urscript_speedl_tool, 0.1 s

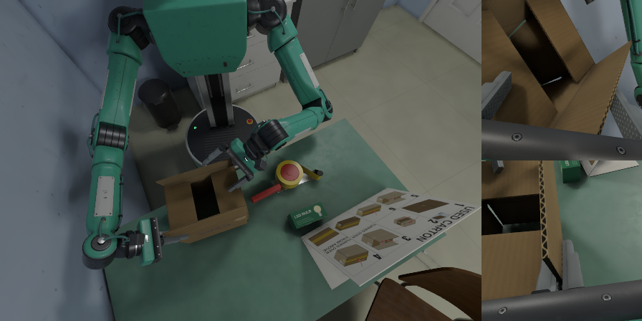R -189 672 66, 80 56 22, 32 -8 -94, 3. L -86 638 239, -79 46 -42, -62 -60 51, 109. Base. Camera 1658, -3 91 41, 100 3 0

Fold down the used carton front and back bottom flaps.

speedl(in_tool([0.000, 0.000, 0.000, 0.00, 0.00, 0.00]), a=5) # right
rq_move(253) # right
speedl(in_tool([0.007, -0.007, 0.006, 0.00, 0.00, 0.00]), a=5) # left
rq_move(1) # left
set_base([0.000, 0.000, 0.00])
